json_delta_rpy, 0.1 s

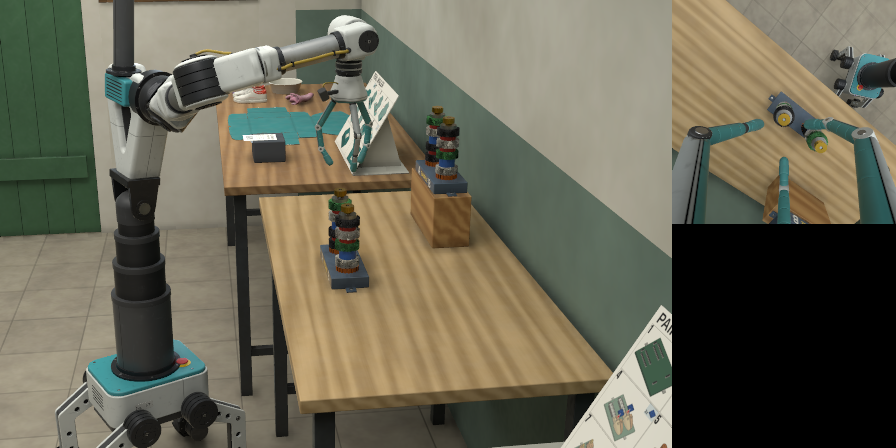R 297 -585 296, -1 0 -100, 30 95 0, 69, tips 0 -41 199, 35 21 199, -35 20 199. Base. Camera -896 -2324 917, 52 78 -34, 83 -55 0

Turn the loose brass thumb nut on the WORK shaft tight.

{"done": true}
